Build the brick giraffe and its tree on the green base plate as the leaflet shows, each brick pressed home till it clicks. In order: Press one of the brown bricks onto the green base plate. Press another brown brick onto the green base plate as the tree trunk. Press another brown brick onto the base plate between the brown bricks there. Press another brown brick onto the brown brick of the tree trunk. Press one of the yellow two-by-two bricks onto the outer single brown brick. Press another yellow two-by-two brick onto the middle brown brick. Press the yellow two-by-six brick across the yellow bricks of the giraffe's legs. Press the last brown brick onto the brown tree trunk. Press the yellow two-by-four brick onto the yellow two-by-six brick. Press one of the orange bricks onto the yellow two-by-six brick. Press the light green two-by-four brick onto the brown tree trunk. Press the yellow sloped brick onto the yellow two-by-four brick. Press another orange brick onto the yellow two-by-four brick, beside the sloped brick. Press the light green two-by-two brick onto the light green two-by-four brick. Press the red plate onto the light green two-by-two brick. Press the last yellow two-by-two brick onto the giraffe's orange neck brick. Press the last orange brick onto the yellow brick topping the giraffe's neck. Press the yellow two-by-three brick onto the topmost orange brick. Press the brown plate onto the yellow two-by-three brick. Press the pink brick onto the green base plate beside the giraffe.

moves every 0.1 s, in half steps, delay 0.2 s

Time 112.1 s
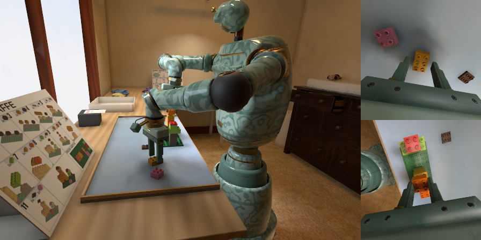C517 R489558471491599487402489482030e477501549 L479589410501600500441501581048e528516361

R500502498514500489500 L500502500500500500460
R500504500523500483500 L500500500500500500469
R502508500516500489500
R502512502506500497500
R502516502
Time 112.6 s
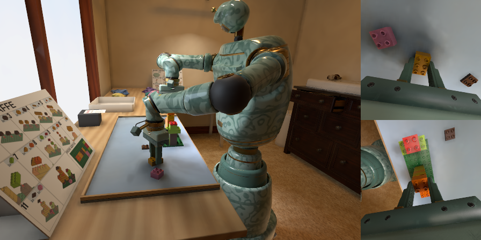C517 R488559470499600498402499481030e477498542 L479591410501600500441501581030e528517361

R502516502
hold
hold
R502508502
R502502502500500500518
R500500502
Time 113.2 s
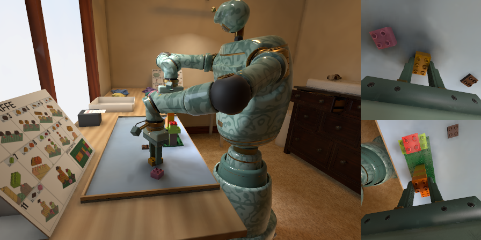C517 R488559470500600499402499481030e477498542 L479591410501600500441501581030e528517361

hold
hold
hold
hold
R494470513 L503472516498488500500
R483444530 L506446531496478501500
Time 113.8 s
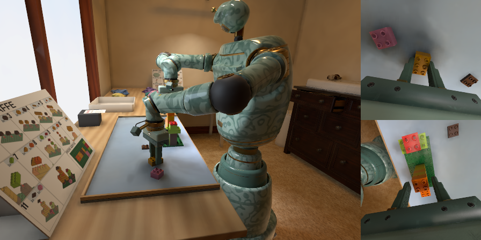C517 R488559470500600499402499481048e477498542 L479591410501600500441501581030e528517361

R463448552 L508436543496472501500
R442466568 L510440551496466501500
R423480566502498500500 L508442553496464499500
R411486554 L509444555495464497500
R405490545e508514531 L509444555496464499500
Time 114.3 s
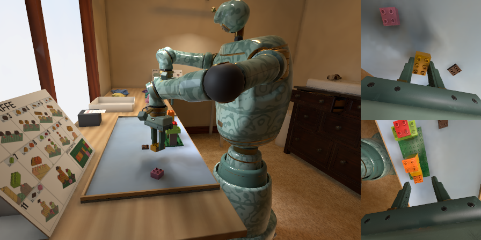C517 R478549483500600499402500481048e479492557 L480577421500600497423502564030e521507365

R402492541500500502500e503518518 L511446557496464499500
R403496537 L512450561495466497500
R408504532 L512454563497466496500
R425514525500498502500 L511456565498464498500
R448524518 L513460567497464496500
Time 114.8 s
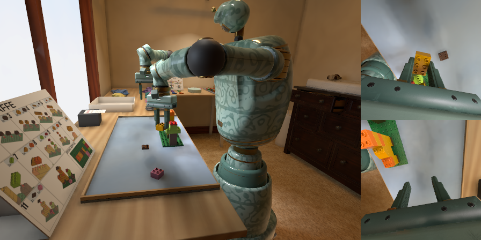C517 R452547495500600499402500480048e480496561 L483562436503600492406506535030e512493378

R475518509 L513464569495464497500
R492506502 L514470573497464496500
L514474575497464496500
L514480573497466496500
L512494565500470498500
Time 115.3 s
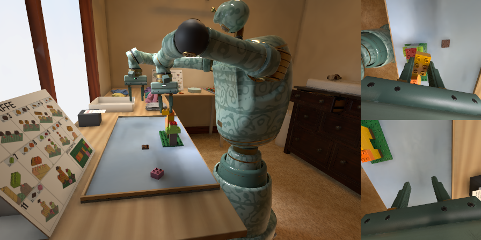C517 R442550498500600500402500479048e480499560 L486553456509599491400509500030e505482396

L510506553500476498500
L506508529
L504502509500496500500
hold
hold
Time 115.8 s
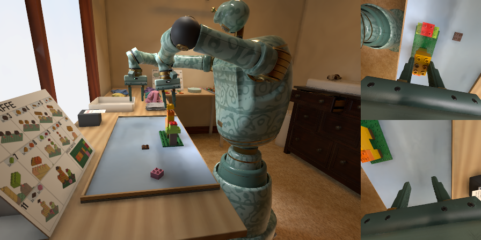C517 R442551498499600500402499479048e480499560 L488552469513599491403511480030e502480406

L500506500
L500514500
L504510497
L506504497
L507502497
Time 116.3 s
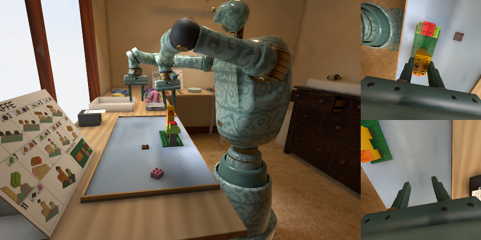C517 R442551498499600500402499479048e480499560 L488554469513599491403511479030e502481406

L507502497502500502500
L506504497509500513500
L502506498515500524500
L502510500512500518500
L500512500
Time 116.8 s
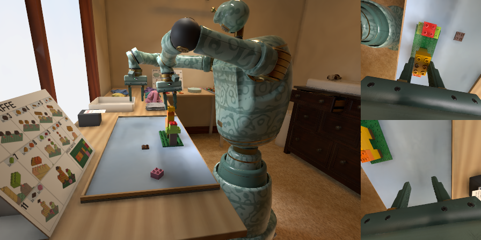C517 R442551498499600500402499479048e480499560 L489555468505600496402504480030e503481401

L500516500
L500516500
hold
hold
hold
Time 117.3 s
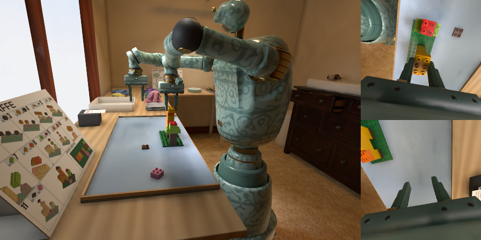C517 R442550498499600500402499479048e480499560 L489555468500600500402500480030e504482400

L502508500
L502502500500500500518
L502500500
hold
hold
L500498500
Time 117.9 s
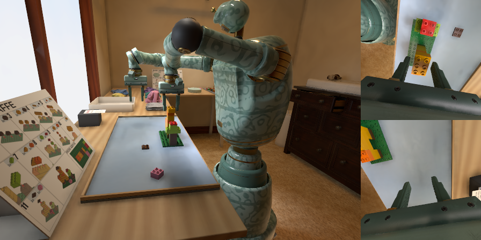C517 R442551498499600500402499479048e480499560 L489556468500600500402500480048e504482399

hold
hold
hold
R511514473 L500468488502504500500
R522528445 L499444472506510501500
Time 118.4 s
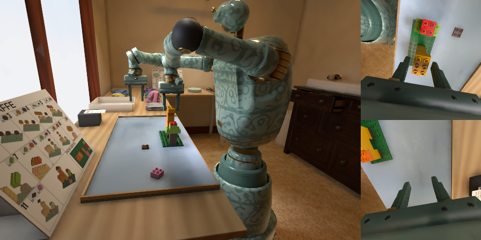C517 R442550498499600500402499479048e480499560 L489556468500600500402500480048e504482399

R528538425 L495458440511516502500
R529542419 L492490414513520502500
R531544417 L490518404515522501500
R531542419 L490536406515522501500
R531542419 L492544408512522500500
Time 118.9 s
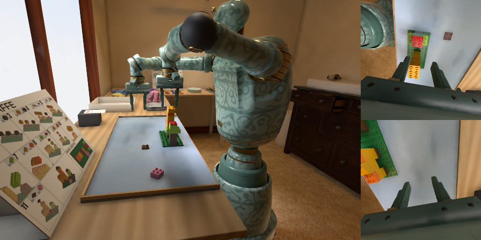C517 R449561479499600500402499479048e477505546 L487549451500599510400500495048e513485378

R533542416 L492546408512522500500
R533544416 L493544410514522499500
R531544419 L493544410514522497500
R530544423 L494544407512524498500
R527542428 L494544407512524498500
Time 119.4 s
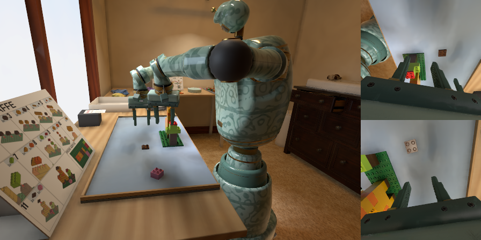C517 R457573456500600500402500479048e479512525 L485562425505597523401501516048e530501358

R522542443 L493544410514522497500
R517538460 L493546410514522497500
R508522480 L495546411511522496500
L496546417511522496500
L495542434509518496500
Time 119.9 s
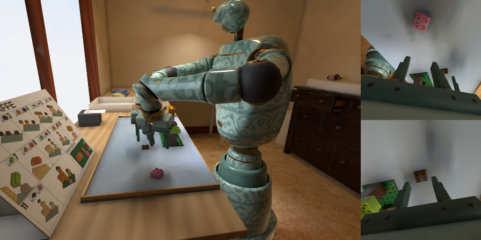C517 R462584442499600500402499479048e484518511 L483575400515593534407501537048e540510352

L497538454506512497500
L500522478502506500500
L501506494
hold
hold
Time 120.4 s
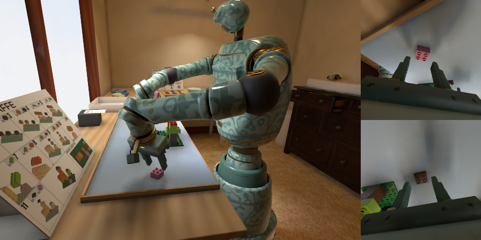C517 R462584442499600500402499479048e484518511 L483583389520590537411501546048e540514352

R500516500 L500514502
R500532500 L500530502
R500534502 L500532502
R500526502 L500524500
R502516500 L500514500
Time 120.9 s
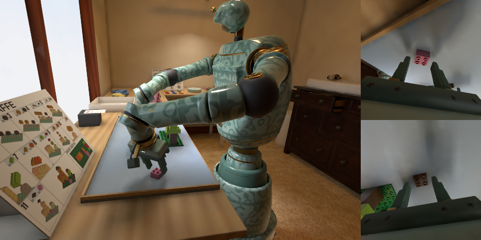C517 R462589442499600500402499479048e485521510 L483588389520591537411501546048e540517353

R502508500 L502508502
hold
hold
R500502500 L500498500500500500460
L500498500500500500460
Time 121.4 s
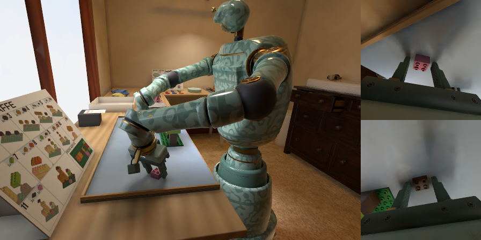C517 R462591442499600500402499479048e486523509 L483590389520591537411501546048e539518354

L500498500500500500463
hold
hold
R502502502500500500460 L500500500
R502502502500500500460
R500502500500500500465
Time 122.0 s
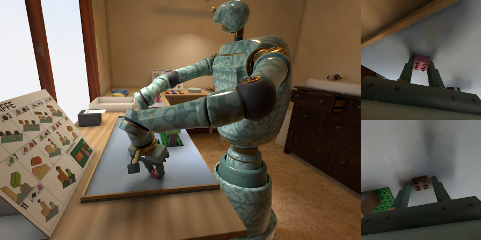C517 R462591442499600500402499479035e486523509 L483590389520591537411501546030e539518354

hold
hold
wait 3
R500470502
R503436504500500498500
R510414508497500494500
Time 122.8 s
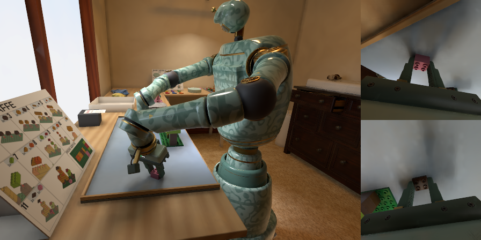C517 R462589442499600500402499479031e485522510 L483590389520591537411501546030e539518354

R515406513497500494500
R521406522497500494500
R528408531497502493500
R534414540498502492500
R542420547498500492500e486442556
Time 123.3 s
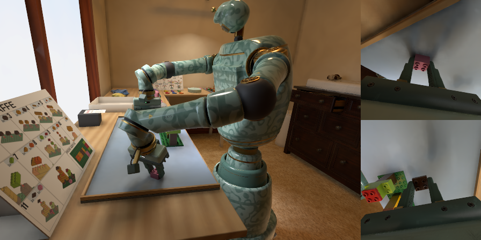C517 R467564447503600496402502480031e479508520 L483590389520591537411501546030e539518354

R549430556497500493500
R553440561497500493500
R556456567498500492500
R558474566499502494500
R549498554499502494500
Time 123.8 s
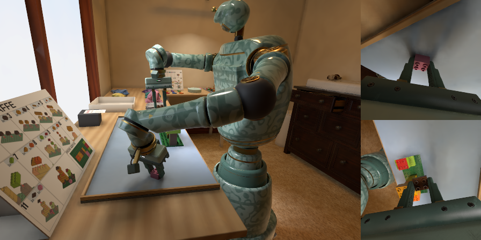C517 R479548460508599493402506480031e477498534 L483590389520591537411501546030e539518354

R534514538
R518514521499500496500
hold
hold
hold
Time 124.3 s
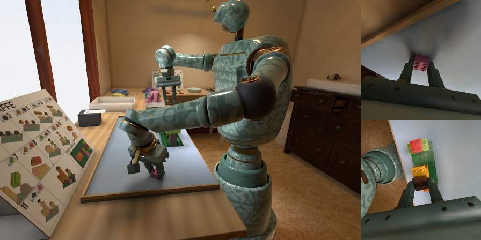C517 R488548471511599491402509481031e477497548 L483590389520591537411501546030e539518354

R500506500
R500512500
R502510500500500498500
R506504497
R507502497
R506502497501500504500
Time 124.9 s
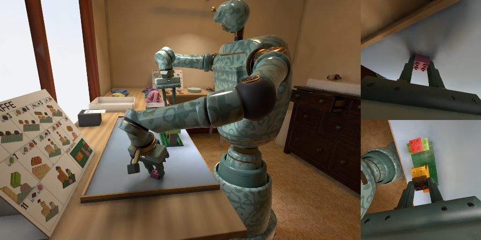C517 R488550471512599491402510481031e477498548 L483590389520591537411501546030e539518354

R504504499509500515500
R500504500517500523500
R500508500511500516500
R500512502
R500516502500500500500
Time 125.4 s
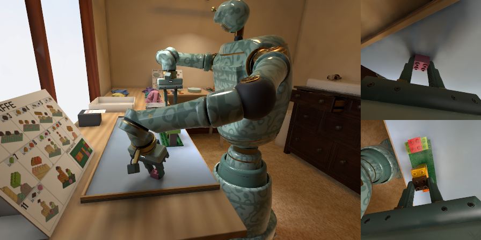C517 R488551470502600498402502481031e477494543 L482590389520591537411501546030e539518354

R500516502
hold
hold
hold
R500508502
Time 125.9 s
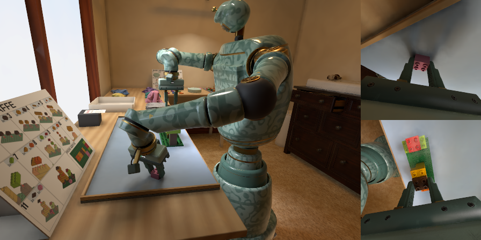C517 R488551470499600499402499481031e477494542 L483590389520591537411501546030e539518354

R500502502500500500518
R500500502
hold
R502498500
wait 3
R495486525 L499486525500508500500
R488474553 L496474552502518498500
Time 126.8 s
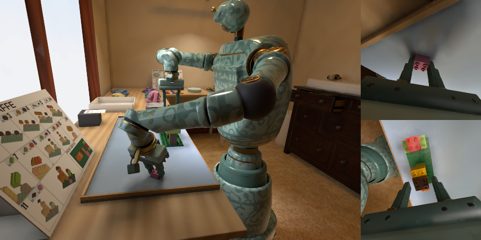C517 R488551470499600499402499481049e477493542 L483590389520591537411501546030e539518354

R480482577 L496476576501526496500e454492527
R477494590 L497486590501530494500e444496537
R476500596502502500500 L498490594501532494500
R476502598 L500492594501534494500
R478502596 L500492594501534496500
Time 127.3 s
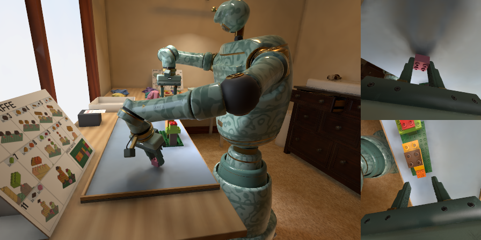C517 R484548488499600499402499481049e481492564 L481586407531589533423503563030e527517362

R481502589e540518582 L500492594499532496500
R482502575 L500492594499532494500
R487504558 L498494594499532494500
R492502532 L497494592499534496500
R498500511 L499494590499534496500
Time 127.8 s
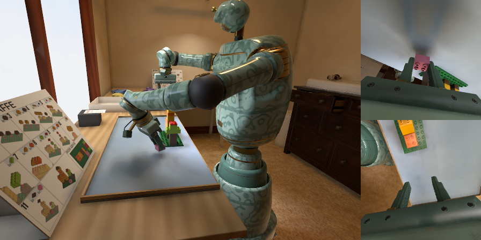C517 R478549512499600499402499482049e491496584 L481584433544587520447507584030e511518381

L501496589499532496500
L502500585497530496500
L507508568498524498500
L511516549500518498500
L509512525
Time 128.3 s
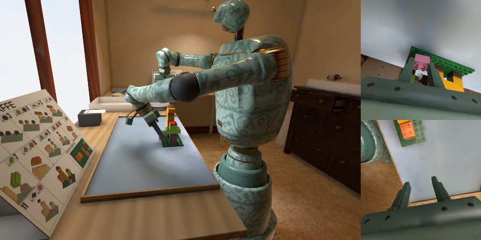C517 R477549514499600500402499482049e492496585 L481583455551586505473510596030e503519403

L503502507500502500500
hold
L500498498
L500500498
L500508500
L502514500e499502504
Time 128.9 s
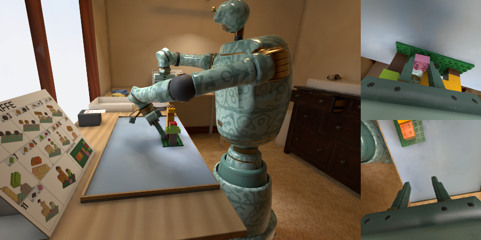C517 R477549514499600500402499482049e492496585 L482585462553585501481511598030e502521410

L504510499
L506502497
L507500495
L507502495502500502500
L504504497509500513500
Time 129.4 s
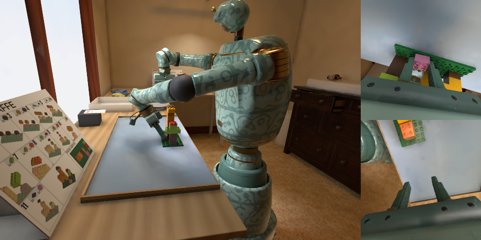C517 R477549514499600500402499482049e492496585 L483587461552585501481511598030e502521410

L502506500514500522500
L500508500512500518500
L500512500
L498516502
L498514502
